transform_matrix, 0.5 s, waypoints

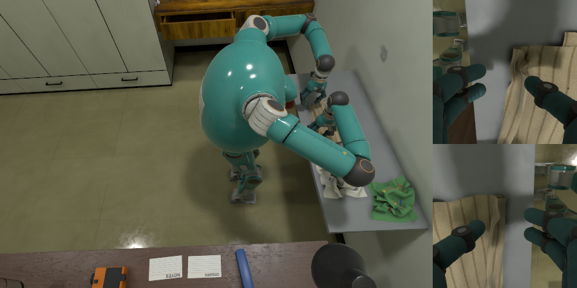R 313 -119 892, 0 2 -100, -100 0 0, 41, tips 0 -30 146, 12 28 147, -12 28 147. L 320 81 891, 0 -2 -100, 100 1 0, 40, tips 0 30 146, 12 -28 147, -12 -28 147. Base. Camera -124 -741 1840, -3 53 -85, 100 -2 -5
right matrix: -0.005 -1.000 -0.003 0.313 -1.000 0.005 0.019 -0.119 -0.019 0.003 -1.000 0.892; gripper: 0.041; thumb: 0.000 -0.030 0.146; index: 0.012 0.028 0.147; middle: -0.012 0.028 0.147
left matrix: -0.006 1.000 -0.002 0.320 1.000 0.006 -0.021 0.081 -0.021 -0.002 -1.000 0.891; gripper: 0.040; thumb: 0.000 0.030 0.146; index: 0.012 -0.028 0.147; middle: -0.012 -0.028 0.147
base: 0.000 0.000 0.000

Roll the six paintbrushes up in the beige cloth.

right matrix: 0.000 -1.000 -0.012 0.349 -0.975 -0.003 0.222 -0.151 -0.222 0.012 -0.975 0.915; gripper: 0.118; thumb: 0.000 -0.068 0.145; index: 0.012 0.067 0.147; middle: -0.012 0.067 0.146
left matrix: 0.002 1.000 0.006 0.353 1.000 -0.002 -0.013 0.080 -0.013 0.006 -1.000 0.920; gripper: 0.079; thumb: 0.000 0.049 0.146; index: 0.012 -0.048 0.147; middle: -0.012 -0.047 0.147
